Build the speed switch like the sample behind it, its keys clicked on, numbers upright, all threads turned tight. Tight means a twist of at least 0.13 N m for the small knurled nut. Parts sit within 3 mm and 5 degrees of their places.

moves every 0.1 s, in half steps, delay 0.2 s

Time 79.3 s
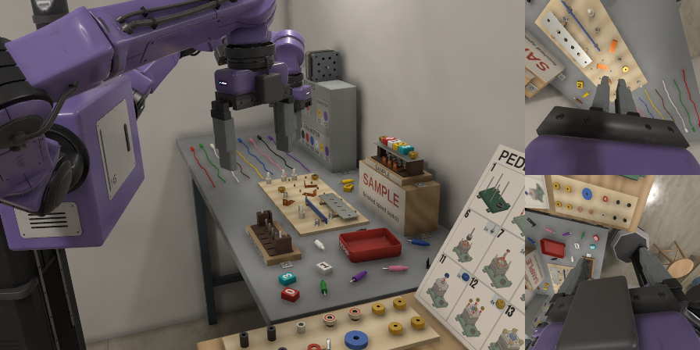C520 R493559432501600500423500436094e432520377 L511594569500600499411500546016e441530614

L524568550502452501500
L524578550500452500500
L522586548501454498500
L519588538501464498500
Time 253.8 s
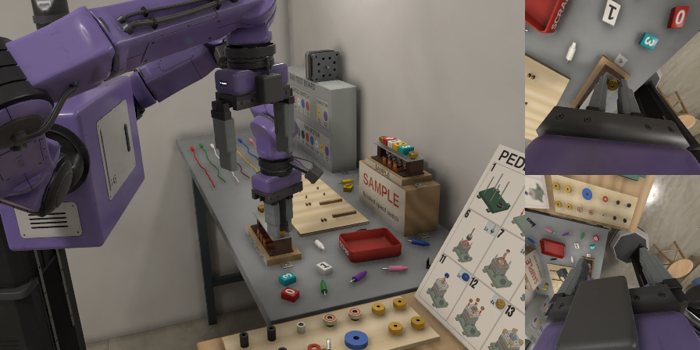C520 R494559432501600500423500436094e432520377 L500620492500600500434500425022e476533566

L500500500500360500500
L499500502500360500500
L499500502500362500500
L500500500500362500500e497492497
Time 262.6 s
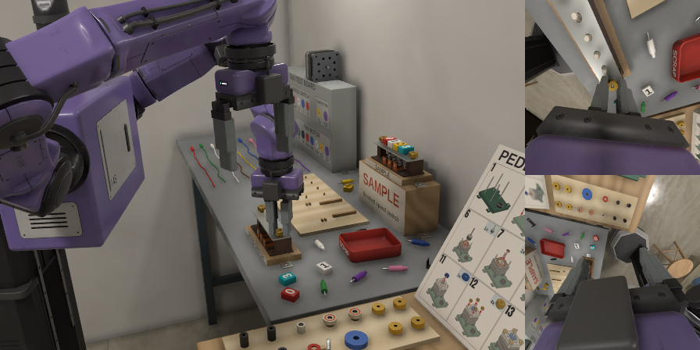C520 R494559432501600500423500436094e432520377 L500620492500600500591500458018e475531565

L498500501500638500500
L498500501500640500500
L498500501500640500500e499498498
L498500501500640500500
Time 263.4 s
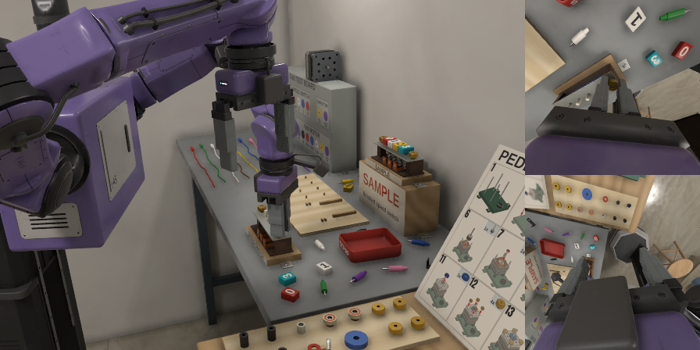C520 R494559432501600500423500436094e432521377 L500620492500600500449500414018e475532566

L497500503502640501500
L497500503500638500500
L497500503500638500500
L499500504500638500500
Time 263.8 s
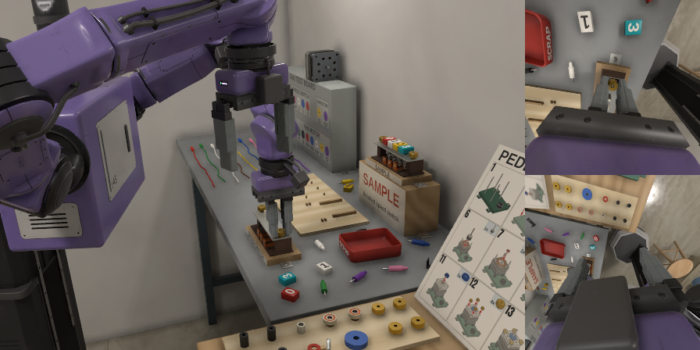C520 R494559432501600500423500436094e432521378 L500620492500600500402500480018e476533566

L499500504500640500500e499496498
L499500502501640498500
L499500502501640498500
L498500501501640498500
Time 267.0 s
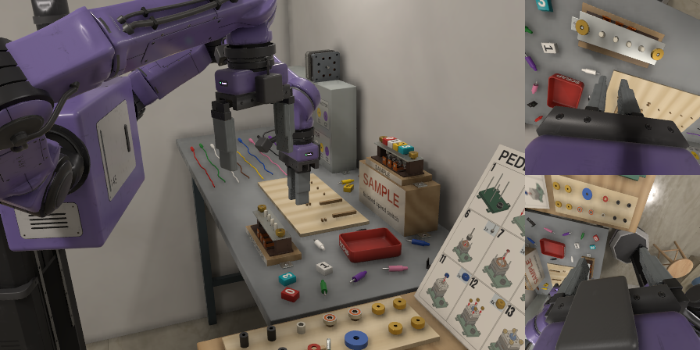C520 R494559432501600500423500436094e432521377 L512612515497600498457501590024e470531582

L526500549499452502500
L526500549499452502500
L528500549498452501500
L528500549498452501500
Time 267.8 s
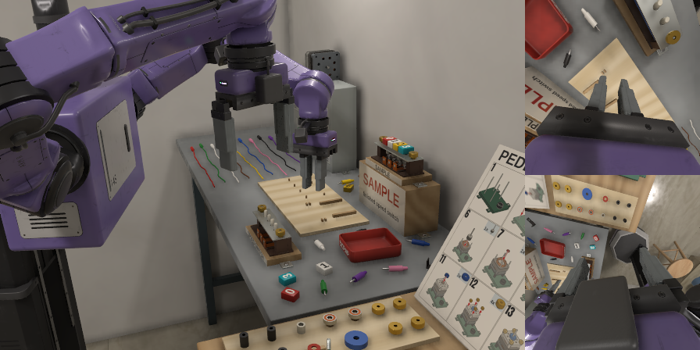C520 R494559432501600500423500436094e432520377 L521612531497600494416500554024e466533591

L528500549498452501500
L528500549498452499500
L528500549498452499500
L528500549498452499500
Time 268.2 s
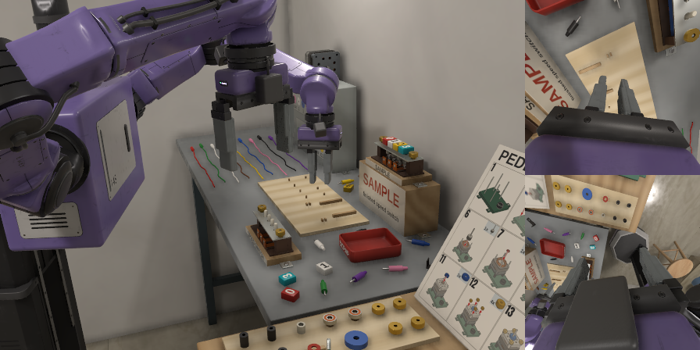C520 R494559432501600500423500436094e432520377 L526612540498600492403500524024e465534595

L528500549498452499500
L528500549498454499500
L528500549498452499500
L528500549498452499500
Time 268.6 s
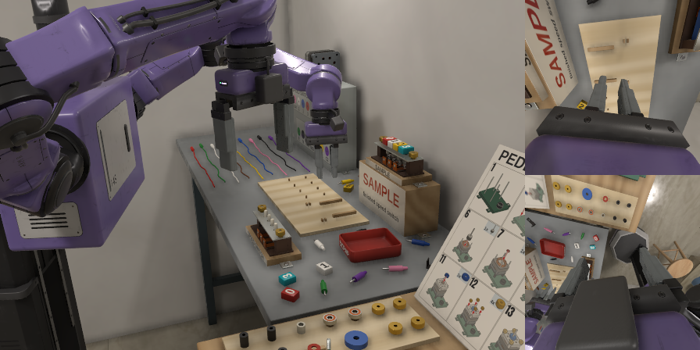C520 R494559432501600500423500436094e432520377 L531612549501600491400500495024e463535598

L528500549498452499500
L528500549498452499500
L528500549498452499500
L530502550498452499500
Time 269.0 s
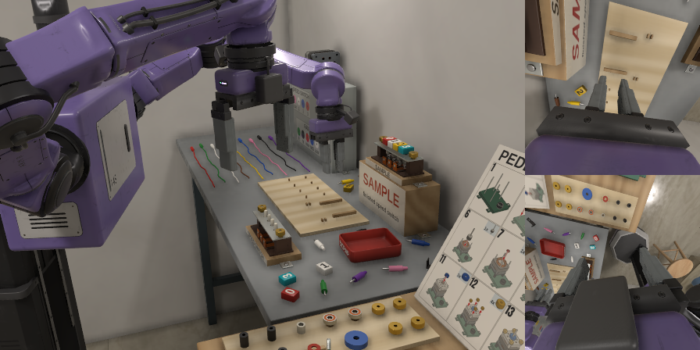C520 R494559432501600500423500436094e432520377 L536612558503599490406500466024e462537601

L530504550499452498500
L530508550499452498500
L528512549499452498500
L528516551498452499500
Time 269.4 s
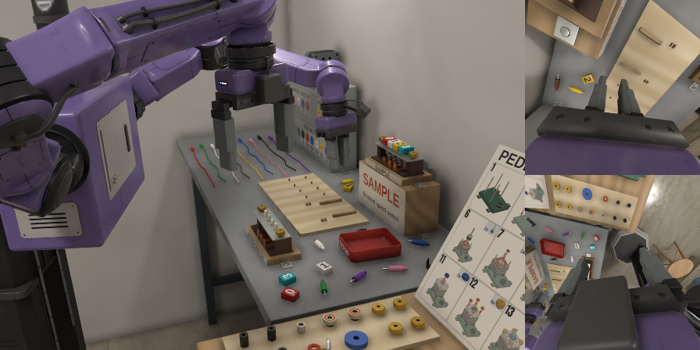C520 R494559432501600500423500436094e432520377 L541612566507599490420500440024e461538602

L528526549499452498500
L528536549501454498500
L522552539501464498500
L515556527501476498500
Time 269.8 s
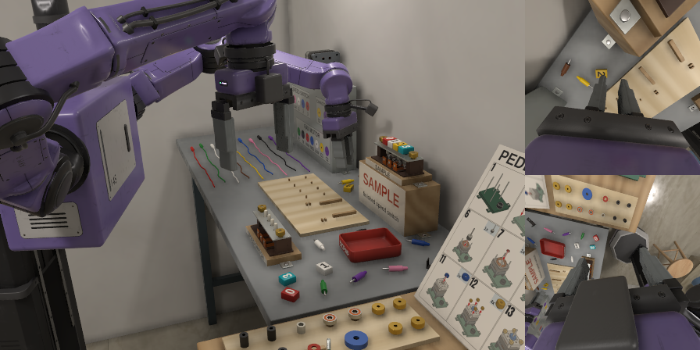C520 R494559432501600500423500436094e432520377 L545615574510599491437499422024e462541603

L507544512500488500500
hold
hold
hold
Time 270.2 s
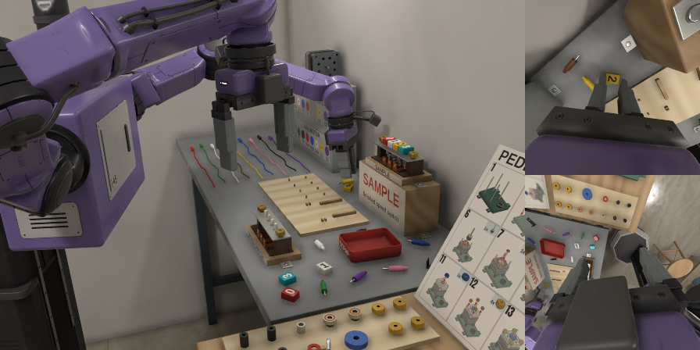C520 R494559432501600500423500436094e432520377 L548624580512599493453500412024e463545602

hold
hold
hold
L500520500500498500518
L498538499
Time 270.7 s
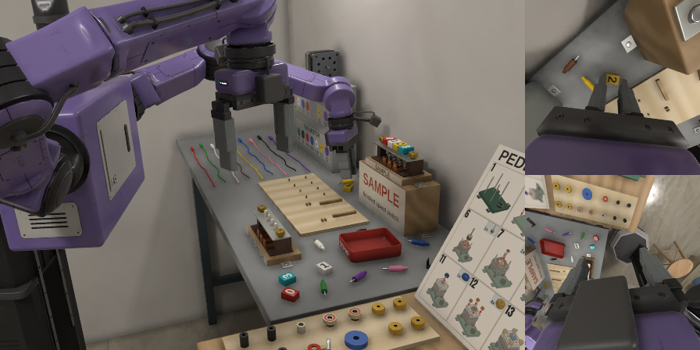C520 R494559432501600500423500436094e432520377 L548624580512599493453500412024e464545602

L498550499500496500500
L500544500
L500530500
hold
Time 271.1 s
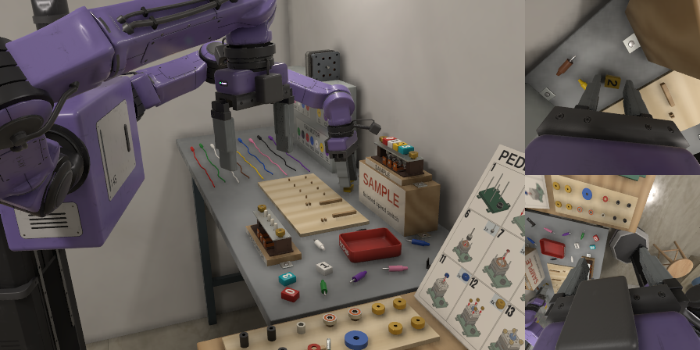C520 R494559432501600500423500436094e432520377 L548631580512599494454500411042e464548602

hold
hold
L500498500500500500476
hold
hold
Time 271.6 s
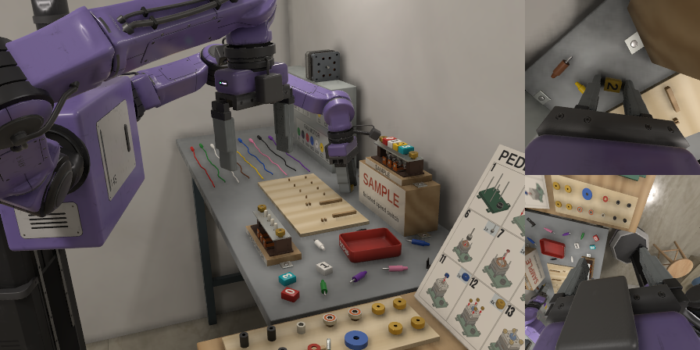C520 R494559432501600500423500436094e432520377 L548633580512599494454500411042e465549602

hold
L500496500
L500480500
L498458499
L492426490500492500500
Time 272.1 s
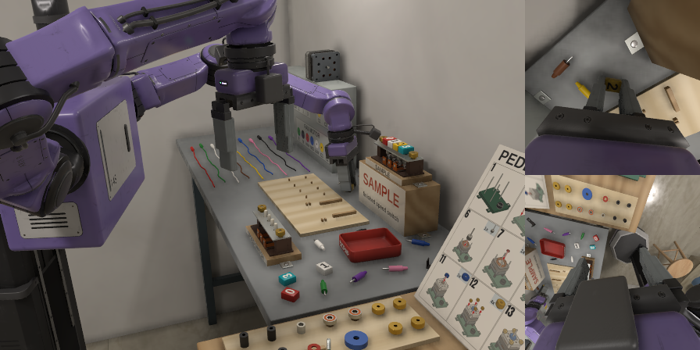C520 R494559432501600500423500436094e432520377 L548633580512599494454500411027e465549602

L485404479500482500500
L476406466500470500500
L468426456500460500500
L466454451500454500500
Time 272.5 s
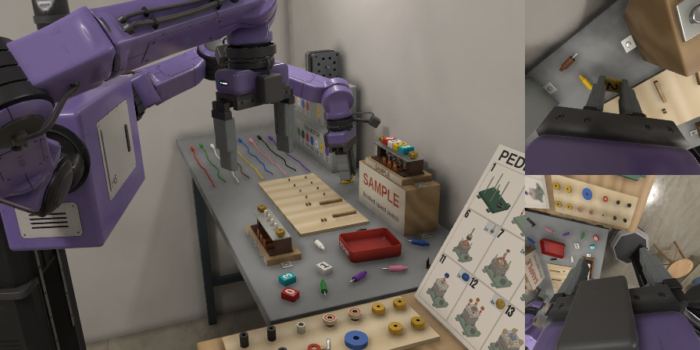C520 R494559432501600500423500436094e432520377 L548625579512599494456500410027e463544603

L464472449499452502500
L464482449499454502500e492470492
L464488449499454502500
L464492449500454500500
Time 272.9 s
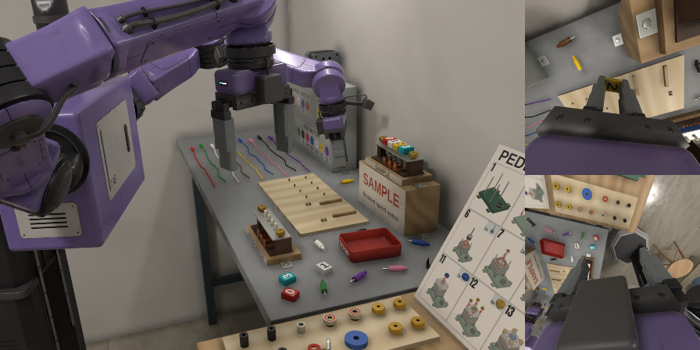C520 R494559432501600500423500436094e432520378 L542612570514599498482500402027e459537604

L464498449500452500500
L464500449500452500500
L462500448500452500500
L462500448499452502500
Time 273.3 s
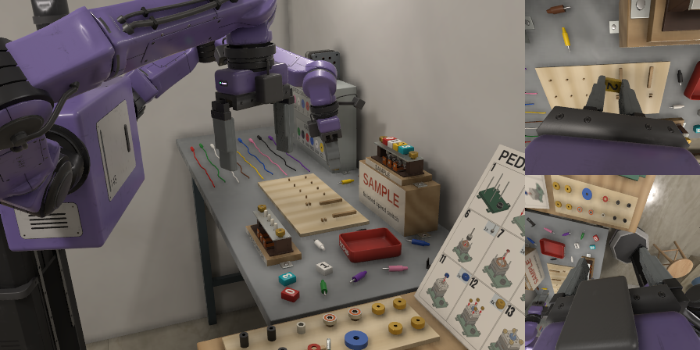C520 R494559432501600500423500436094e432521378 L536610561514599502511500401027e458533602

L462500448499452502500
L464500449499454502500
L464500449500454500500
L462500448500454500500
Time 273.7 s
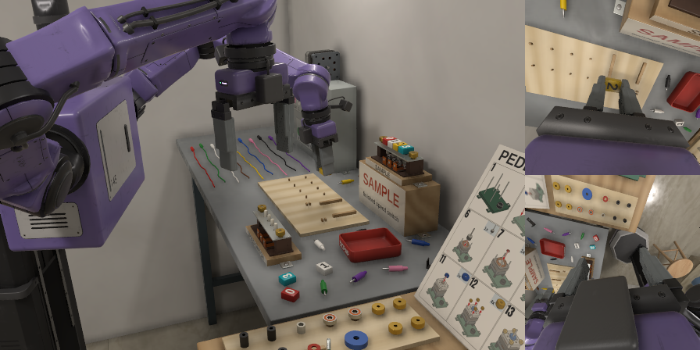C520 R494559432501600500423500436094e432521378 L529611552513599505539500408027e460530599

L462500448498452499500
L462500448498452499500
L462500450500452500500
L462500448500452500500
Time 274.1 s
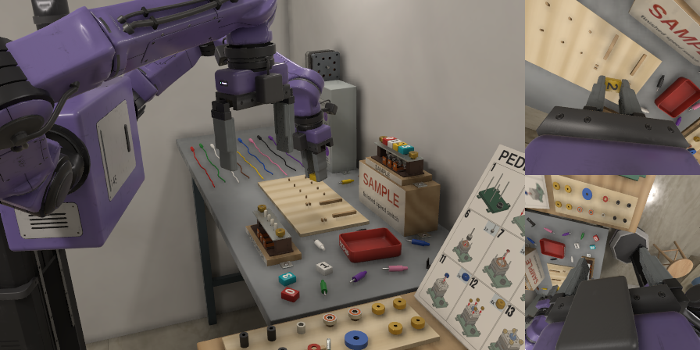C520 R494559432501600500423500436094e432521378 L523611543511599509563500422027e461528595

L462500448499452502500
L462500448499452502500
L462498448499454502500
L462500448500454500500
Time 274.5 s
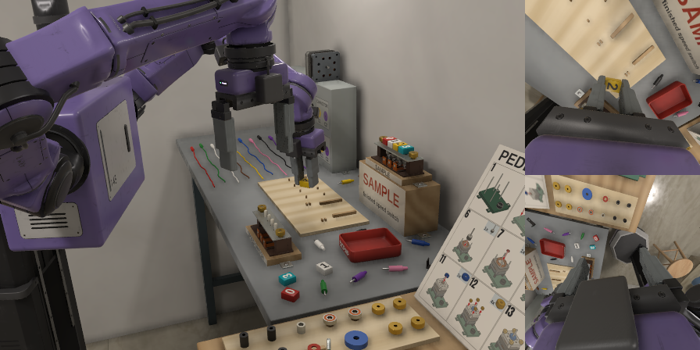C520 R494559432501600500423500436094e432521378 L517611534508599511583500444027e464526590

L462500448500454500500
L462500448500452500500
L462500448500452500500
L463502446500452500500
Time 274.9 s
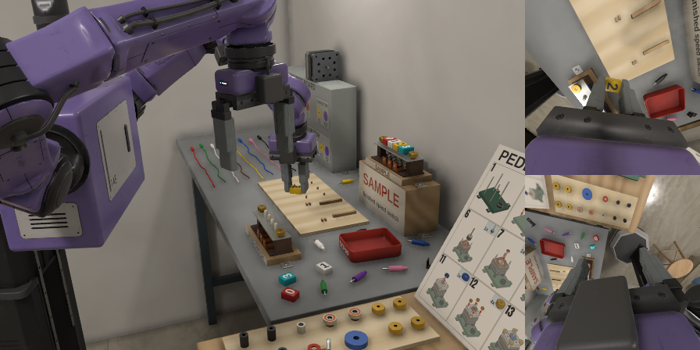C520 R494559432501600500423500436094e432521378 L510611525504599513595500469027e466525584

L460502448500452500500
L463504446498452499500
L462506448498454501500
L466512451498458501500
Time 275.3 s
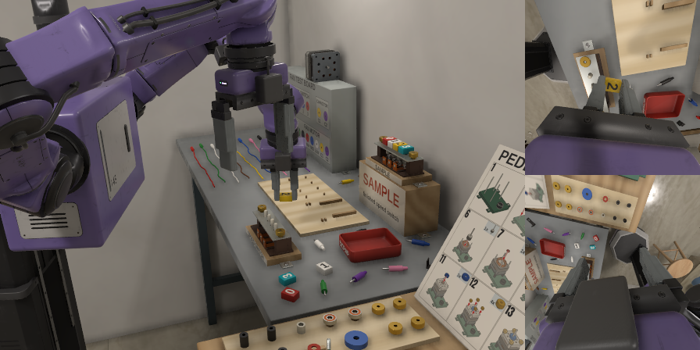C520 R494559432501600500423500436094e432521378 L504611516500599514600500498027e469525578

L470516459499464502500
L481518472500476500500
L491516487
L499512498
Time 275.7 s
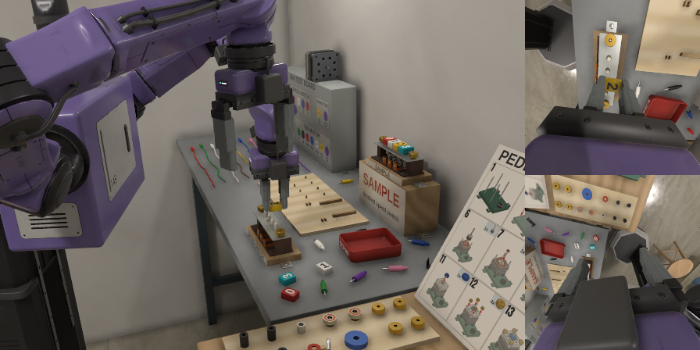C520 R494559432501600500423500436094e432521378 L498612507497599513597500524027e471526572

hold
hold
hold
hold
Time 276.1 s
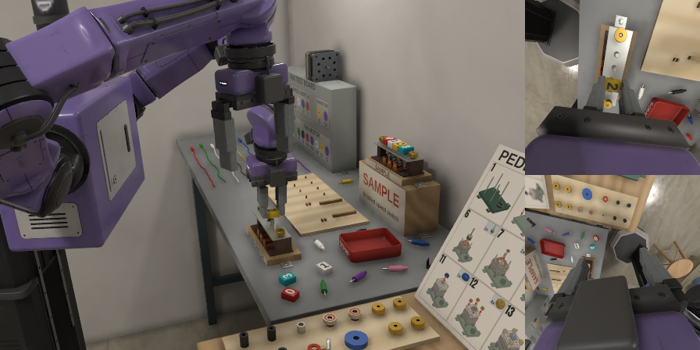C520 R494559432501600500423500436094e432521378 L497615505496599513596500529027e472528571

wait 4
L498504499500498500500
L499512498
L499520498
L500526500
L500520500
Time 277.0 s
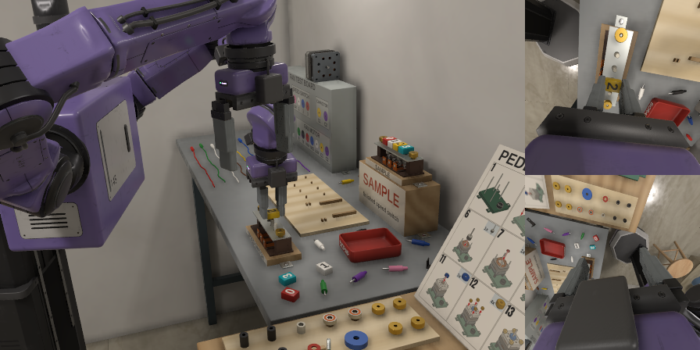C520 R494559432501600500423500436094e432521377 L496615505496599513596500529027e472528571

hold
hold
hold
L500512500
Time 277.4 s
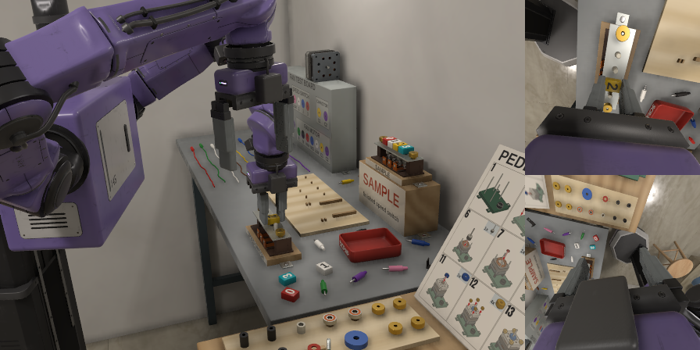C520 R493559432501600500423500436094e432520377 L496618505496599513596500529027e473529570

L500516500
L500518500
L500520500
hold
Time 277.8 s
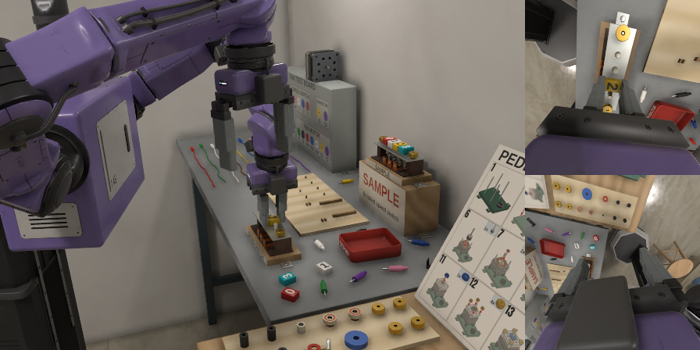C520 R493559432501600500423500436094e432521377 L496619505496599513596500530027e474530570

hold
hold
L499514502
L499508502
L499502502
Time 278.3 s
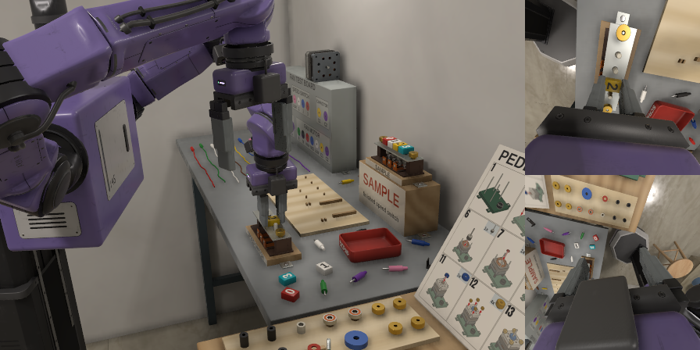C520 R493559432501600500423500436094e432521377 L496619505496599513595500530027e474530570

L500496500
hold
hold
hold
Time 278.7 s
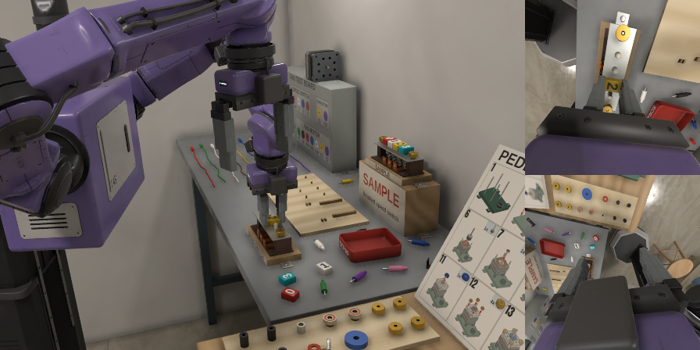C520 R493559432501600500423500436094e432521378 L496619505496599513596500529027e474530570

R505500483500508500500 L500498500500500500511
R510500463500516500500e497516487 L500496500
R516500440502526501500e496528478 L498488499
R523500423502534501500e492528477 L501478498500502500500
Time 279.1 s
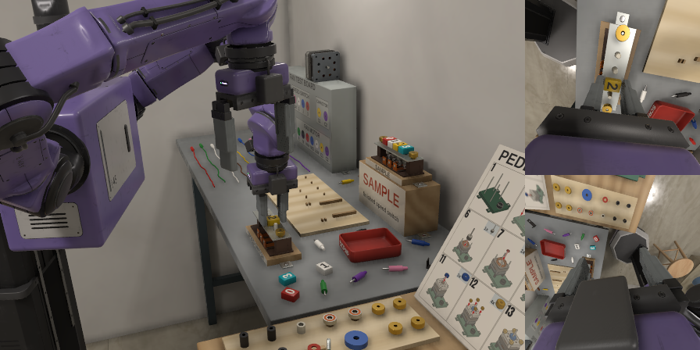C520 R494559431501600500422500438094e432521377 L497619505496599513596500529038e474530570

R526502414500538500500e489522480 L509468490498514499500
R527500410498540499500e487516486 L518466480496528499500
R526500414498538499500 L524472471496538499500
R525500418500536500500 L528482466496544499500
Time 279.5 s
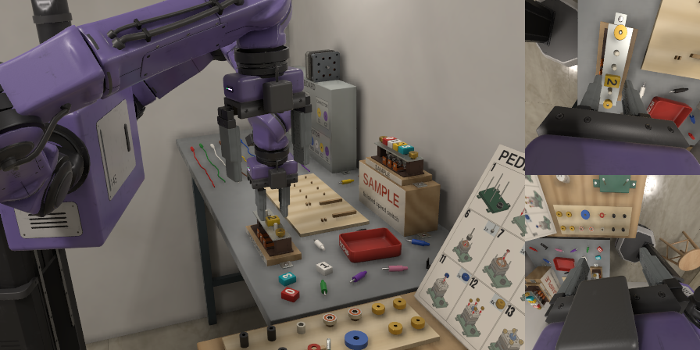C520 R498559418500600501411501454094e430525374 L497615504496599513597500525038e473528570

R521500429500530500500 L530488465496546499500
R517500445500524500500 L531494463494548498500
R509500467498514501500 L530496465494548500500
L530498465494548500500
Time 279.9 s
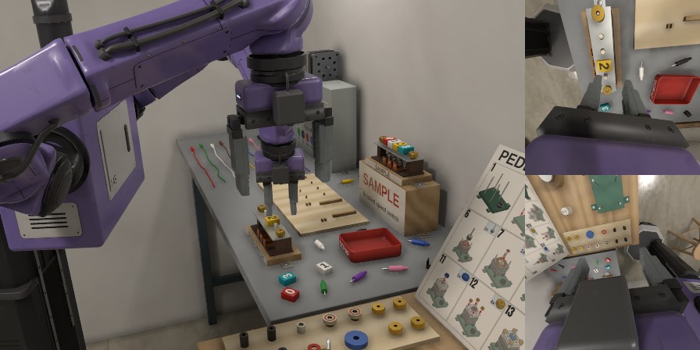C520 R502559404500600501404500474094e428527372 L502611498500599511600500499038e473527567

L530498467496548501500
L530498465496548501500
L528500464496548501500
L528502464496548501500
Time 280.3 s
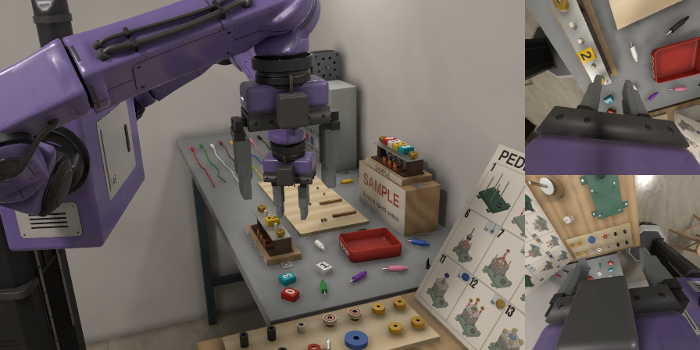C520 R503559401500600500402500478094e428527372 L508611492502600507596500470038e475529562

L528506464496548501500
L528508464495548503500
L528512464495546503500
L528518464495546503500
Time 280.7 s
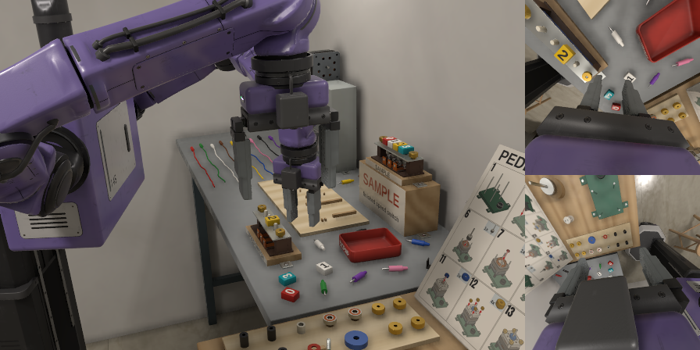C520 R503559401500600500402500478094e428527372 L513612486502600504583500444038e476532557

L528530464495546503500
L526542466495546503500
L521554475498536501500
L515558483498524501500
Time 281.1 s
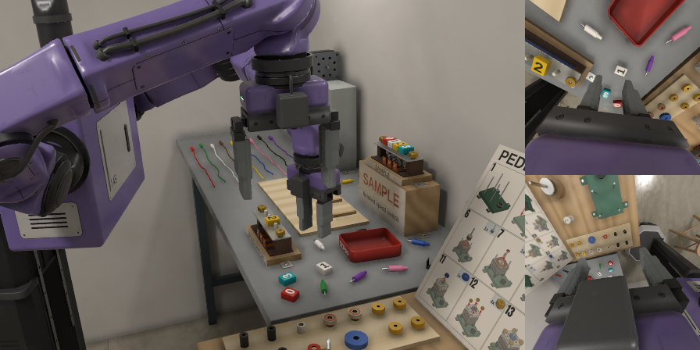C520 R503559401500600500402500478094e428527372 L518615480501600501564500423038e478537551

L506542491498512499500
L503522497
hold
hold
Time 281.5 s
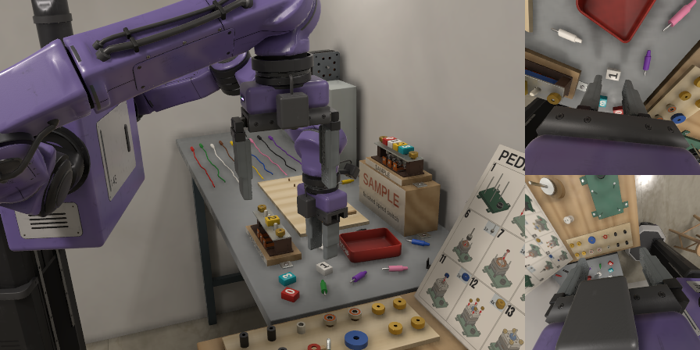C520 R503559401500600500402500478094e428527372 L520624477500600500552500415038e480544547

hold
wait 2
L500520500500500500504
L498538499
L498552499
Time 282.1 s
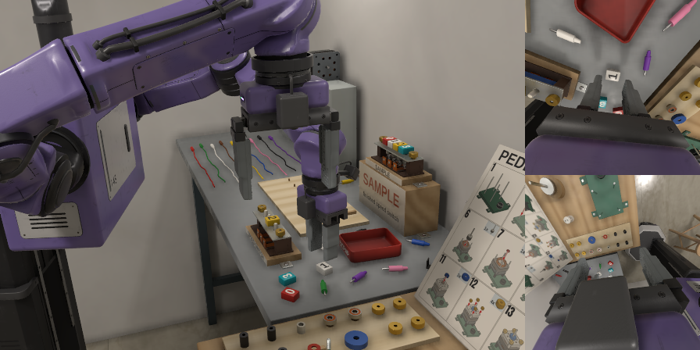C520 R503559401500600500402500478094e428527372 L520624477500600499552499415038e480545547

L500546500
L502530501
hold
hold
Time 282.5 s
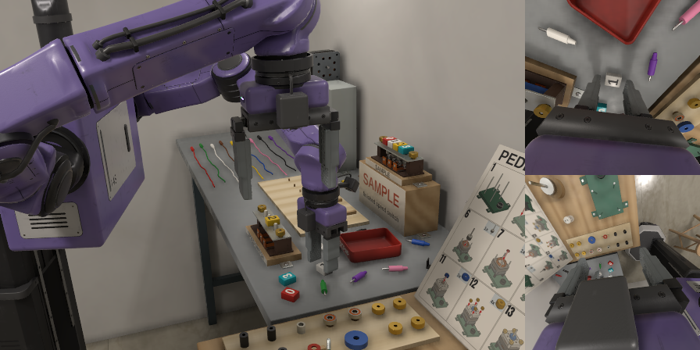C520 R503559401500600500402500478094e428527372 L520631477500600500552500415042e481549546

hold
L500498500500500500476
hold
hold
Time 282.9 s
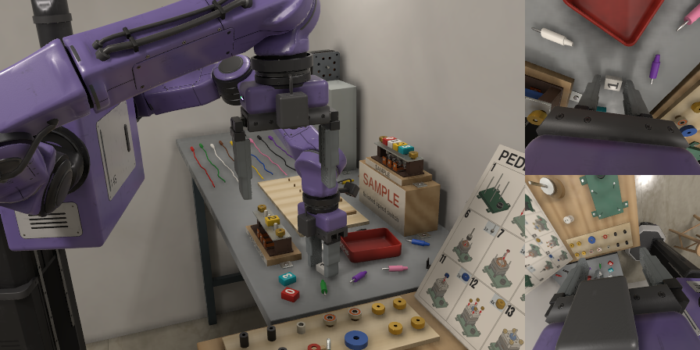C520 R503559401500600500402500478094e428527372 L520633477500600500552500415042e481550546

hold
L498496499
L498480499
L498458501500502500500
L495428509500512500500e492450512
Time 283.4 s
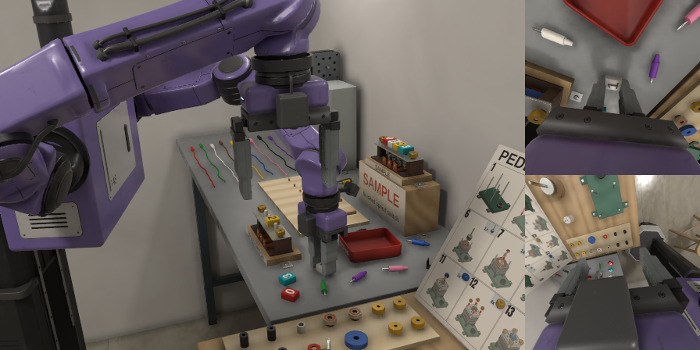C520 R503559401500600500402500478094e428527372 L520633477500600500552500415027e481550545

L489408516500522500500
L483410524500534500500
L478430529502542501500
L476454533502548501500
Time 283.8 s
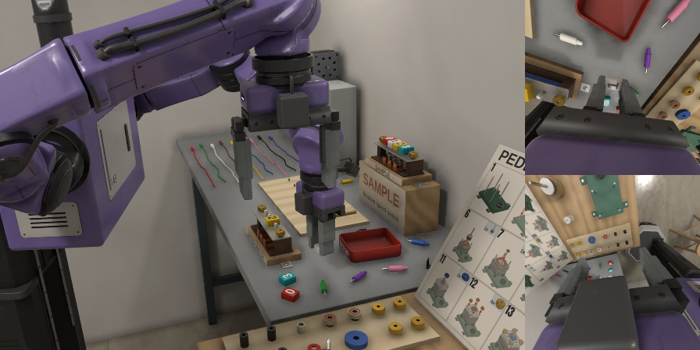C520 R503559401500600500402500478094e428527372 L519620478501600499545499411027e480543548

L476468533502548501500
L476478533499548502500
L476482533499548502500
L476488533500548500500
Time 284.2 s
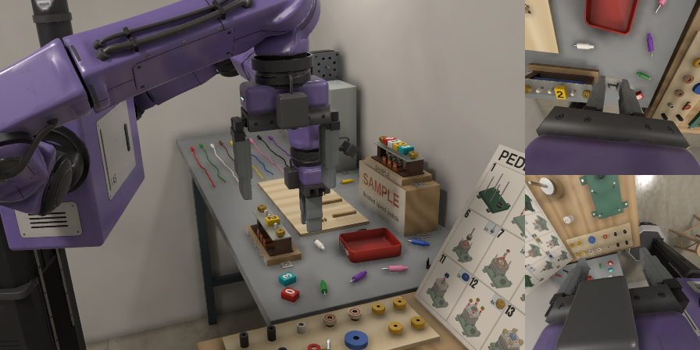C520 R503559401500600500402500478094e428527372 L515612484501600500519500402027e478535555

L476490533500548500500
L476494533500548500500
L476496533502548501500
L476498533502548501500
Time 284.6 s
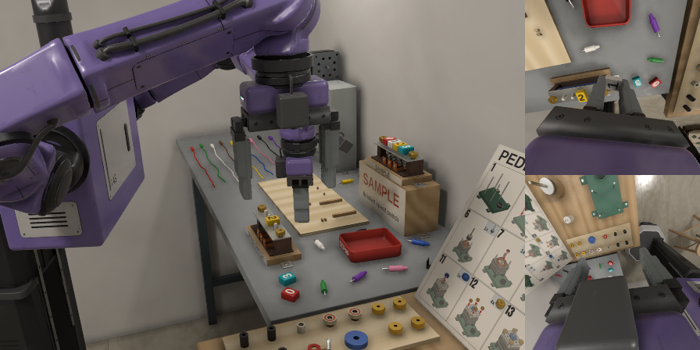C520 R503559401500600500402500478094e428527372 L511610489500600499489499401027e476532562

L476500533502548501500
L476500533500548500500
L476500533500548500500
L476500533500548500500
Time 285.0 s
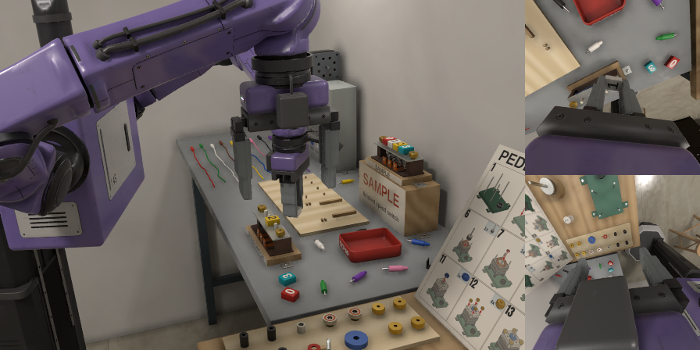C520 R503559401500600500402500478094e428527372 L507609494500600500464500407027e475531568

L476502533500548500500
L475502532500548500500
L475502532499548502500
L476502533502548501500
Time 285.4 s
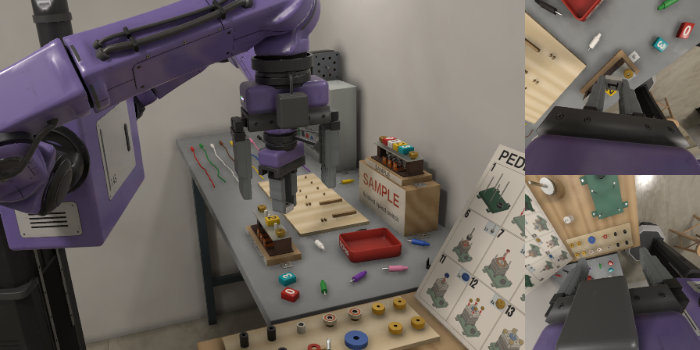C520 R503559401500600500402500478094e428527372 L503610501501600500436500423027e473530574

L476504533502548501500
L476506533502548501500
L476508533500548500500
L479514530500544500500
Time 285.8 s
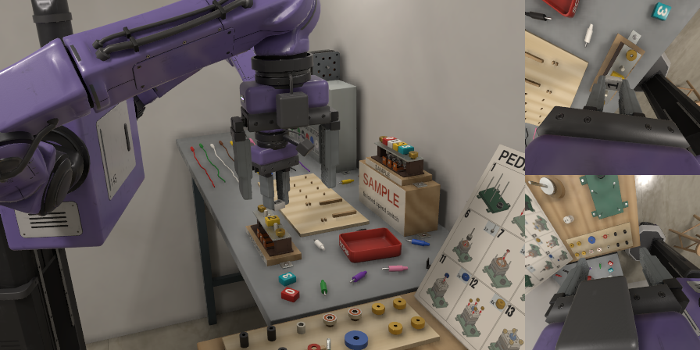C520 R503559401500600500402500478094e428527372 L499610506500600500418500442027e470529580

L481518526500538500500
L488520515499524502500
L494518509
hold
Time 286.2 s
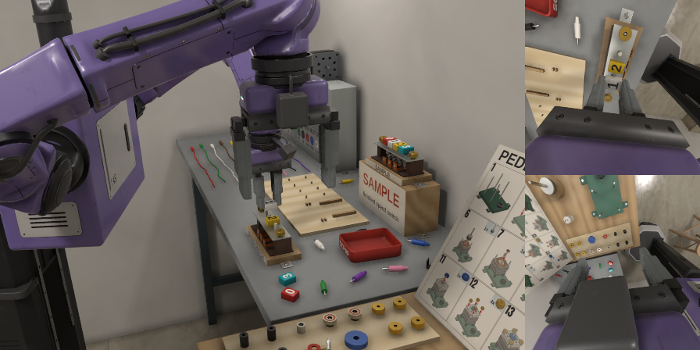C520 R503559401500600500402500478094e428527372 L495613511500600500405500468027e468529586

L500506500
hold
L500500500501500498500
hold
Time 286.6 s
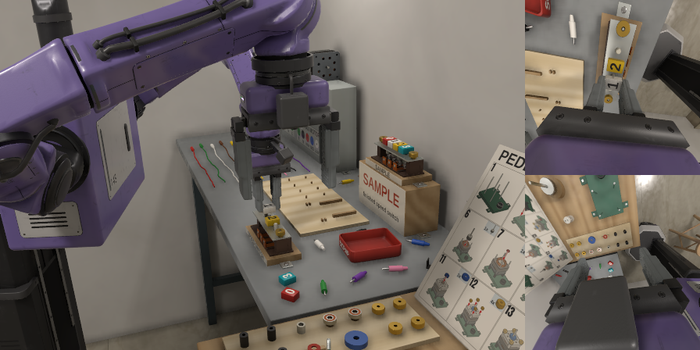C520 R503559401500600500402500478094e428527372 L494615512500600500404499471027e468531586

hold
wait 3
L500506500
L499512498
L499522498
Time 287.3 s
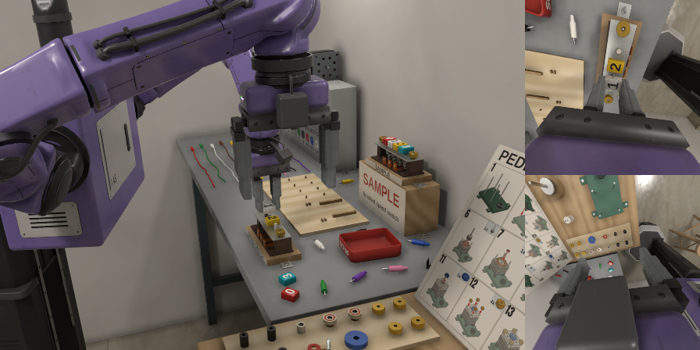C520 R503559401500600500402500478094e428527372 L494614512500600500404500471027e468530586

L501526498
L500520500
L499520502
hold
